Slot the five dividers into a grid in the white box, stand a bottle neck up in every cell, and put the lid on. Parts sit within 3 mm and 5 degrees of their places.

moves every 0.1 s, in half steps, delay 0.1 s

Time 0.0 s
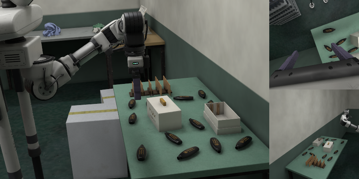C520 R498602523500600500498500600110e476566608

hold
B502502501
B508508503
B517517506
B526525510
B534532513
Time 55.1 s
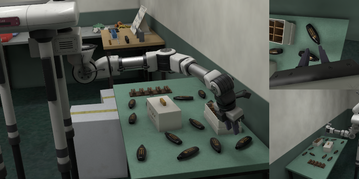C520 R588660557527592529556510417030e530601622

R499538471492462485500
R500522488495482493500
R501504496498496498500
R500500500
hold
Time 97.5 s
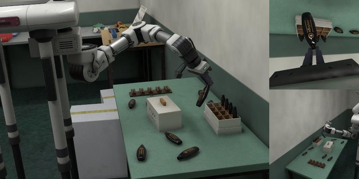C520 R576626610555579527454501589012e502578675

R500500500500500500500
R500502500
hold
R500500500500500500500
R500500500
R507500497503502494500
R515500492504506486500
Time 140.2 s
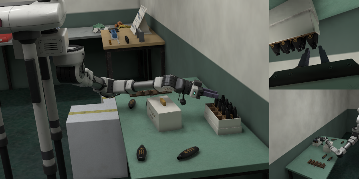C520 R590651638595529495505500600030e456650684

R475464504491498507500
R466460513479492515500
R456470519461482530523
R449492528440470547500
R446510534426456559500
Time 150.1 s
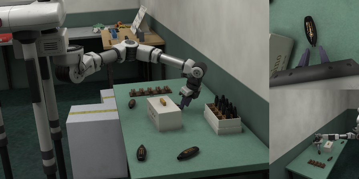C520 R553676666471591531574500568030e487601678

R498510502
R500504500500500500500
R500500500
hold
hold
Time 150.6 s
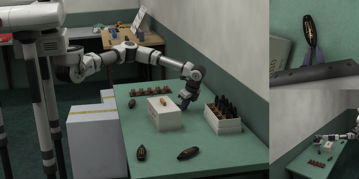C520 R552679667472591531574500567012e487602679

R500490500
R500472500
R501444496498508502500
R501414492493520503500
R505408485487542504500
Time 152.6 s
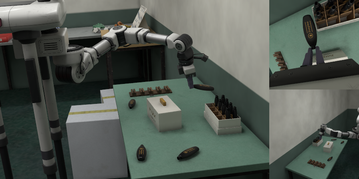C520 R560640642519596522501522403012e476582683

R512466463522594500500
R512466463524592500500
R510466463529592499500
R512464463531590497500
R512464463535590496500
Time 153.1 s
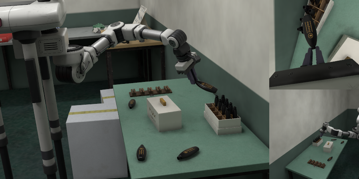C520 R563631632536591518432539438012e475577683

R510466463537588496500
R510468465539582496500e499490496
R509468469537572496500e506514501
R509472471537566494500e508516501
R508474473537562494500e502500498
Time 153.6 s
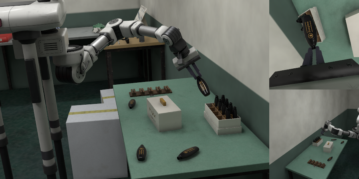C520 R565622623552584514414550513012e474575682

R506474473537558494500
R506476473535554496500e505500497
R508480477533548495500e510516500
R507486481529540497500e508512499
R505490483527536494500
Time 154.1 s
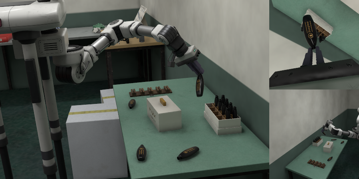C520 R567616617562578512437541566012e475576682

R503494480529538495500
R505504481531538495500
R505512481531538495500
R505516483531536495500e506508499
R505522485529534495500e512528504
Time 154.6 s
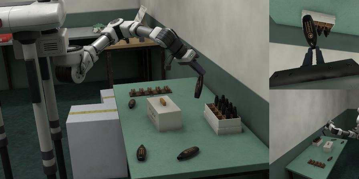C520 R569616612569572510465522591012e476574680

R504520486523526496500e512530504
hold
R500502498
hold
hold
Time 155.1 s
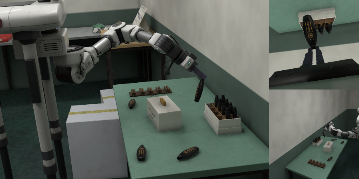C520 R569619609573568508482507598012e477578681

R501512494508508499500
R502522490515516496500
R501520492512514498500
R500508498506506499500
hold
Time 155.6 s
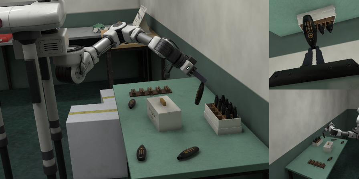C520 R570622608574567508489500599012e478578680

hold
hold
R511502496499500494500
R526506488500500486500
R553514472503500470500
R575522461505500458500
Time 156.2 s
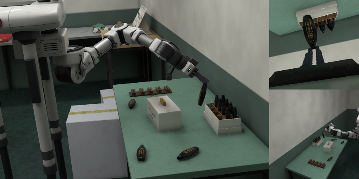C520 R573623607578562508490500599012e479579680

R569540460502500460500
R551554472501500470500
R525564486501500484500
R509566495
R500566500500500498500
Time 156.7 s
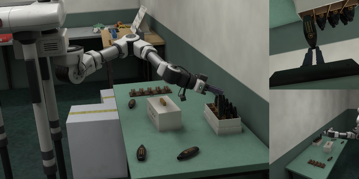C520 R586635600591540509489501599012e491592673

R500564500
R500558500
R500550500e507522495
R500534500e508496491
R500522500e508476489
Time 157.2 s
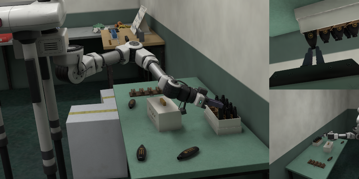C520 R586649600591539509489501599012e493601672

Re506478491
hold
hold
R500502500500500500518
hold
hold
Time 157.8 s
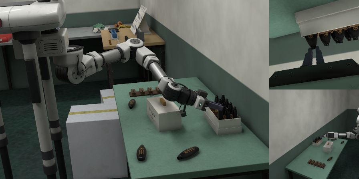C520 R586651600592539509489501599012e494597670

hold
hold
hold
R498496500
R492482499
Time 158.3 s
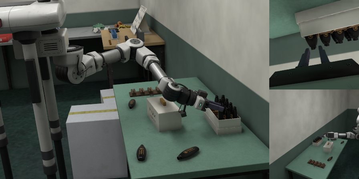C520 R586651600591539509489501599030e494598670

R482468497498500502500
R473462492486494510500
R468468485472486520523
R467490477452472535500
R467514466436458546500
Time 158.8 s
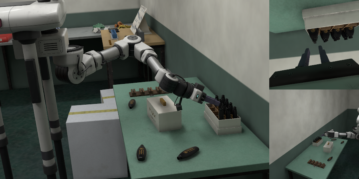C520 R580644597587549509483513598030e492594672

R466526462428444555500
R462528459432434558500
R460526459438428561500
R458526459446422560500
R458524459458418562500e538546439
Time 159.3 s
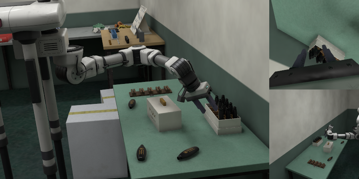C520 R571650588548588505425538554053e498604665

R456522457468414562500e539538431
R460520457475412553500
R464518460485410540500e524508451
R468516460492410523500e515488470
R470516461496410510500
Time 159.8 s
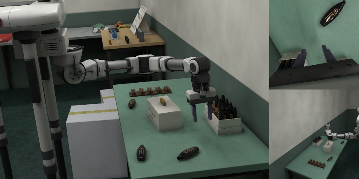C520 R561656577502600500403502477053e507612651

R472516461498408502500
R474514459498408500500
R474516461500410500500
R474516461500410500500
R474516459500408500500e505522479
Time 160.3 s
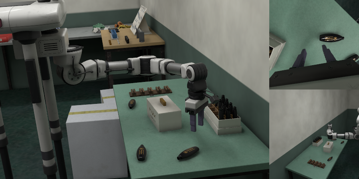C520 R554660567500600500448500414053e509612646

R474516459500408500500
R474516461500408500500
R474516461500410500500
R476514462498410500500
R476514462498414500500
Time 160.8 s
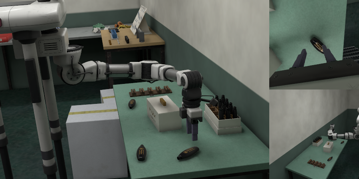C520 R547664557500600500525500403053e510617640

R480512471500432500500
R485508479500452500500e503516482
R493504491500474500500
hold
hold
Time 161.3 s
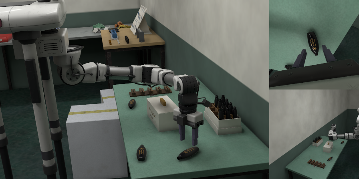C520 R544666552501600500565500424053e511620636

hold
R500522502
R499542504
R497558504
R500556502
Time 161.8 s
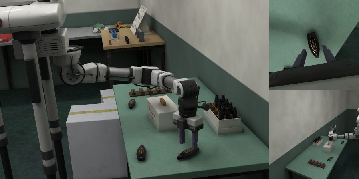C520 R543671552500600500565500424053e511622636

R500548500
R500532500500500500482
R500516500
hold
hold
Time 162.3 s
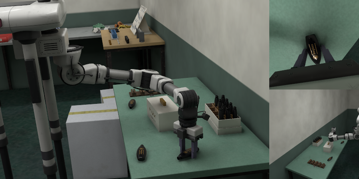C520 R543680552500600500565500424041e510627636

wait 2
R500498500
R500486500
R500474500500502500500
R498472502500512500500
R497478504500524500500
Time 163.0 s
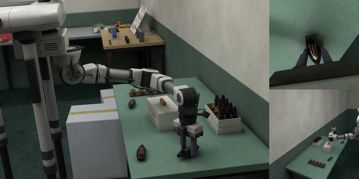C520 R543677552500600500564500423040e510626637

R497490508500538500500
R495500507500548500500
R495516505500544500500
R497524504500532500500
R499526504500516500500
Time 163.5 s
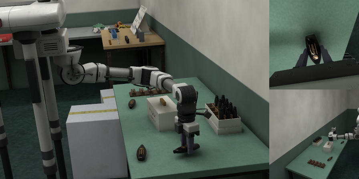C520 R542677554500600500535500406040e510623638

R500520502500506500500
R500510500
hold
R500500500
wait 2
R500500500500500500513
hold
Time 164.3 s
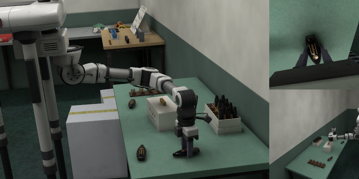C520 R542680554500600500531500405040e509625639

hold
hold
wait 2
R500492500
R500476500
R490462496503500492500
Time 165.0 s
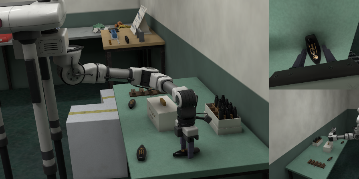C520 R542680554500600500531500405053e509625639

R471456491507500481500e504480501
R444460481512500463477
R415466472517500444500e517444468
R408472469520500440500e526404439
R423478475516500450500
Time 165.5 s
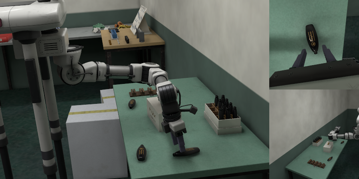C520 R532670551524597508531500405049e512617637

R454486486511500467500e514412439
R479496495e506444464
Re502468490
hold
hold
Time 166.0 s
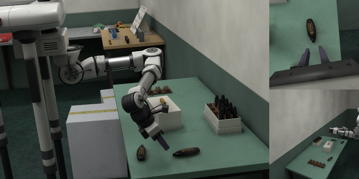C520 R521667547548586515531500405030e515600625

hold
hold
R510516504
R521534507
R529548509
R529548509
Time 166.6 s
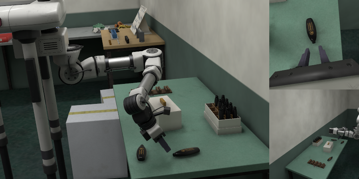C520 R523670548548587515531500405030e515601626

R523540508
R515528506500500500470
hold
R502504500
hold
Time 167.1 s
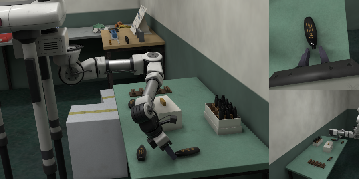C520 R528679549548587515531500405030e515605627

hold
hold
hold
hold
R500496500
R500482500
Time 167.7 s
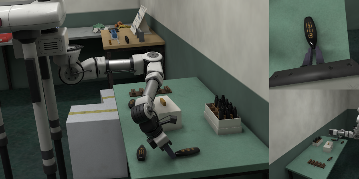C520 R528679549548587515531500405012e515606627

R502466502500502500500
R509452509506512501500
R517444521514528502500
R528446539527550506500
R538452555537568508500
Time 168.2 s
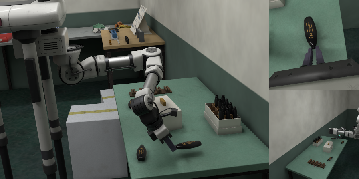C520 R530670551548586515522504403012e514599630

R546454564543580509500
R548454566545584509500
R548452566547584508500
R546452564549584508500e459454564
R546452564549584508500e459474566
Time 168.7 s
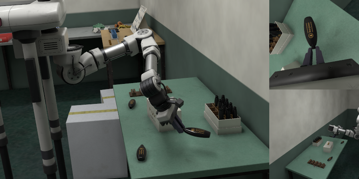C520 R541658567551585513457538418012e506580645

R548454566549584508500e461498569
R550452567550584506500e459498566
R548454564552584504500e460500562
R548454564552584504500e459494554
R548454566554582505500e460496550
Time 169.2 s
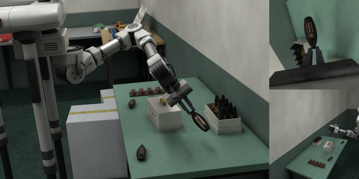C520 R553646583555583510418556489012e496577662

R548452566554582505500e460496546
R548452566554582503500e460502544
R548452566554580503500e462492536
R548454566556580503500e469504531
R548452564556580503500e469498527
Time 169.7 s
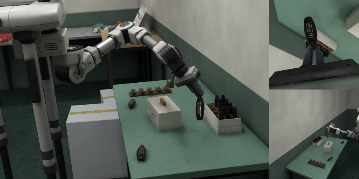C520 R565634600559581508437539567012e485576674

R545458562554574503500e470490522
R537464548542560501500
R523476532530542501500e486498510
R513486518516522501500e495508507
R505496507506508499500e499508504
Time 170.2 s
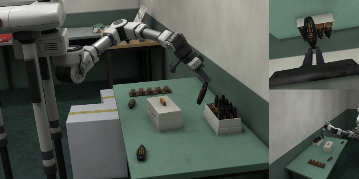C520 R574624613561579506486503599012e479575678

hold
hold
hold
R506502499501500494500
R517506497503500484500
